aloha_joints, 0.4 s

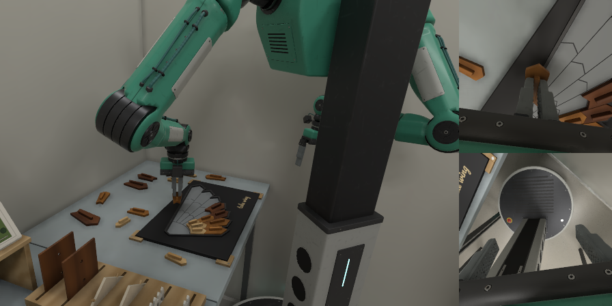R joints -40 3 -18 132 0 -91 9, 176 -132 179, -3 15 -99, 12 -98 -16, 110. L joints -22 40 -22 109 25 -73 17, 276 336 72, 0 1 -100, -24 -97 -1, 7. Torso joints 945. Base. Camera -624 543 561, 86 -38 -34, -38 -92 7
[-0.379, 0.694, -0.380, 1.906, 0.442, -1.277, 0.291, 0.06, -0.706, 0.058, -0.314, 2.307, -0.002, -1.596, 0.159, 1.00, 0.945, 0.000, 0.000, 0.000]

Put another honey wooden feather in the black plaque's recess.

[-0.359, 0.788, -0.665, 1.991, 0.329, -1.216, -0.108, 0.06, -0.706, 0.058, -0.314, 2.307, -0.002, -1.595, 0.159, 1.00, 0.945, 0.000, 0.000, 0.000]
